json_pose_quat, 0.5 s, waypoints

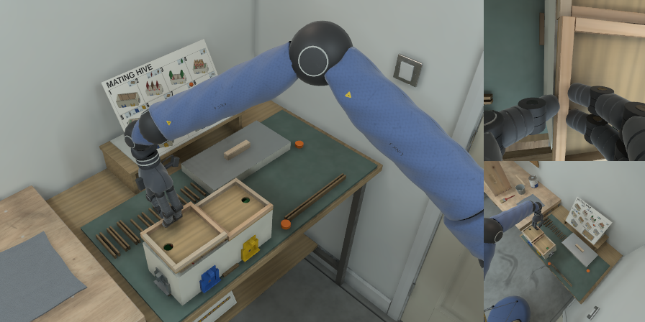R 572 -902 191, -7 22 -97, -22 95 23, 6, tips 0 -16 176, 15 12 178, -15 12 178. Base. Camera 818 -18 1189, -36 -65 -66, -87 49 -1
{"arm": {"position": [0.572, -0.902, 0.191], "rotation": [0.022, 0.114, -0.987, -0.112], "gripper": 0.006, "thumb": [0.000, -0.016, 0.176], "index": [0.015, 0.012, 0.178], "middle": [-0.015, 0.012, 0.178]}, "base": [0.000, 0.000, 0.000]}

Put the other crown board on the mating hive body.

{"arm": {"position": [0.578, -0.902, 0.187], "rotation": [0.019, 0.124, -0.986, -0.112], "gripper": 0.000, "thumb": [0.000, 0.004, 0.165], "index": [0.015, -0.005, 0.170], "middle": [-0.015, -0.006, 0.170]}, "base": [0.000, 0.000, 0.001]}
